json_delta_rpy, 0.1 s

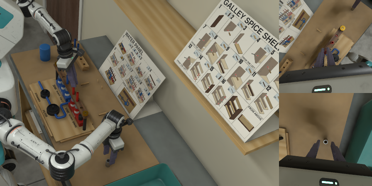R 459 -388 81, 0 0 -100, 2 -100 0, 48. L 436 -18 212, 18 -18 -97, -70 -71 0, 11. Base. Camera -77 -1211 1452, 44 57 -69, 87 -48 15

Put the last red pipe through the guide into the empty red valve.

{"left": {"position": {"x": -0.1, "y": 0.0, "z": -4.6}, "grip": 0.00}}
